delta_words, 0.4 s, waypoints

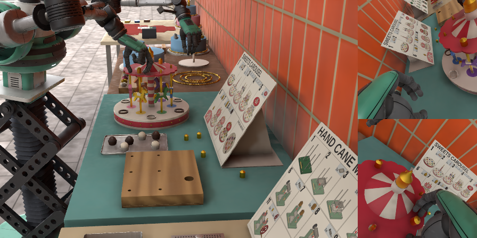R -153 396 1512, 0 100 0, 100 0 -4, 42, tips 15 18 124, 24 76 125, 6 74 125, -10 40 64, -22 39 57. L 36 390 1795, 0 100 0, -48 0 88, 25, tips 15 -27 124, 24 -67 125, 6 -67 125, -10 -40 66, -21 -39 60. Base. Camera 573, 0 37 93, 100 1 0

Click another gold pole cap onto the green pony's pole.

R right 15 up 30 near 14 cw 3 close 6t500501500i500497500m500500500r500500502l500500503 L right 0t500500500i500500500m500500500r500500500l500500500
